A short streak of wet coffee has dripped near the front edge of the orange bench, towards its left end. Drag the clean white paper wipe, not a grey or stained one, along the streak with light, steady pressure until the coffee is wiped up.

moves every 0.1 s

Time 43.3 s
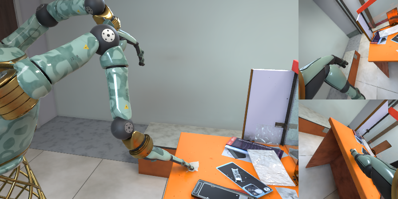C519 R509604388502600500596498529026t547587563i522621581m503631583e475511394 L486534439500600499419500441081t513510603i518411604m503411605e419497454

R496503492
R495503491
R493503489m497488512
R491503487
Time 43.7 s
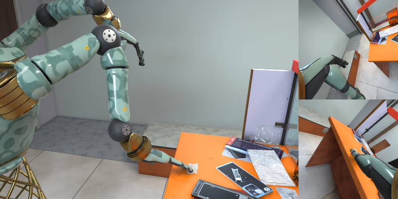C519 R508604385502600500596498529026t547587563i522621581m503631583e476511392 L486534439500600499419500441081t513510603i518411604m503411605e419497454

R490503486
R489503487m497487512
R489503489m497487513
R492503493
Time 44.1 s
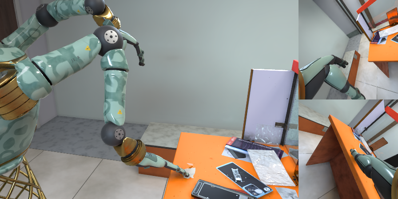C519 R505604381502600500596498529026t547587563i522621581m503630584e477512391 L486534438500600499419500441081t513510603i518411604m503411605e419497454

R495503496m497487513
hold
hold
R496498498m497487512
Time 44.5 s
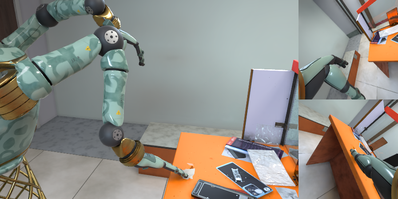C519 R504604380502600500596498529026t547587563i522621581m504630585e478512390 L486534439500600499419500441081t513510603i518411604m503411605e419497454

R495492498m497486513
R497490499
R499490503m499492506
R504494511m500497503
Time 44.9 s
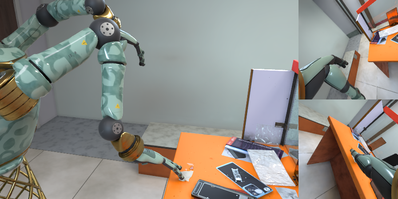C519 R504600380500600500596500528019t547587563i522621581m501617596e475507390 L486534438500600500419500441081t513510603i518411604m503411605e419497454

R508498518m502505496
R506504515m503509493
R502508508m502508493
R500508503m501506494
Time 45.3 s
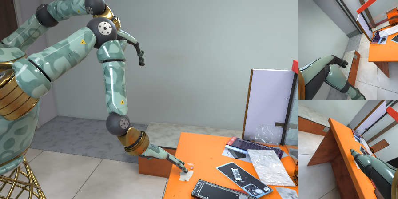C519 R506601386500600500596501528023t547587563i522621581m503625591e474507392 L486534439500600499419500441081t513510603i518411604m503411605e419497454

R500506500
R499504499m501503496
hold
Rm500501498
